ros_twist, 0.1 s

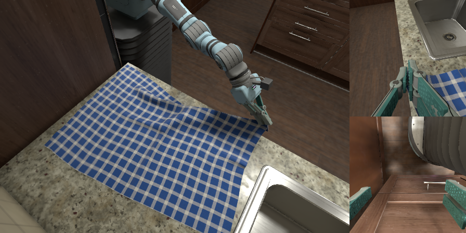R 222 -252 648, 0 0 -100, 0 100 0, 120. L 307 837 1009, 7 77 -63, 99 -15 -8, 1. Camera 747 768 1527, -46 -28 -85, -57 82 3

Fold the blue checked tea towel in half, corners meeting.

right_twist: {linear: {x: 0.000, y: 0.000, z: 0.000}, angular: {x: 0.00, y: 0.00, z: 0.00}}
right_gripper: {position: 0.120}
left_twist: {linear: {x: -0.075, y: 0.028, z: -0.127}, angular: {x: 0.14, y: 0.33, z: 0.16}}
left_gripper: {position: 0.000}
